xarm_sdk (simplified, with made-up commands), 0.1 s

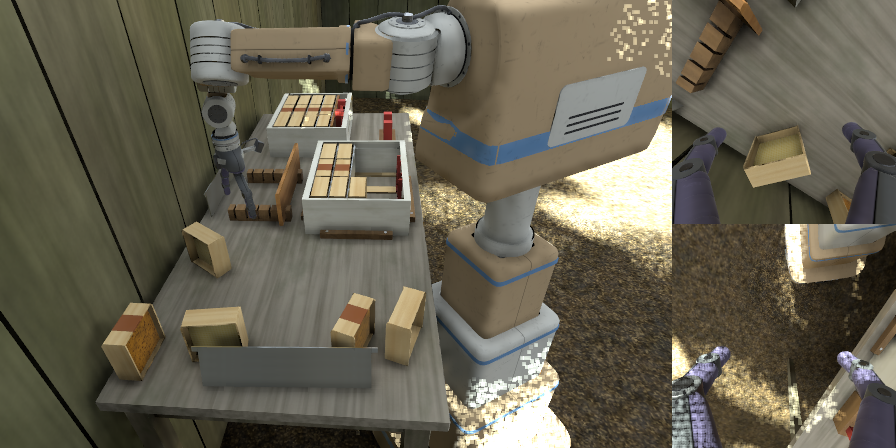R 339 -313 236, 0 0 -100, 16 99 0, 111, tips 0 -64 146, 0 64 146. L 367 515 165, 0 -1 -100, -98 -20 0, 121, tips 0 69 146, 0 -69 147. Base. Camera -554 661 728, 74 -33 -58, -43 -90 -4
right.set_servo_cartesian([339.0, -312.6, 236.3, 179.9, 0.1, 170.6])
right.set_gripper_position(751)
right.move_thumb(0.0, -64.1, 146.5)
right.move_index(0.0, 64.0, 146.3)
left.set_servo_cartesian([367.0, 515.5, 165.5, 179.7, -0.4, -78.5])
left.set_gripper_position(818)
left.move_thumb(0.0, 69.0, 146.2)
left.move_index(0.0, -68.9, 146.8)
base.move(0.0, 0.0, 0.0)

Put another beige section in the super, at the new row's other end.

right.set_gripper_position(749)
right.move_thumb(0.0, -64.0, 146.5)
right.move_index(0.0, 63.7, 146.3)
left.set_servo_cartesian([365.0, 572.1, 165.3, 179.7, -0.1, -70.9])
left.set_gripper_position(819)
left.move_thumb(0.0, 69.4, 146.2)
left.move_index(0.0, -68.8, 146.9)
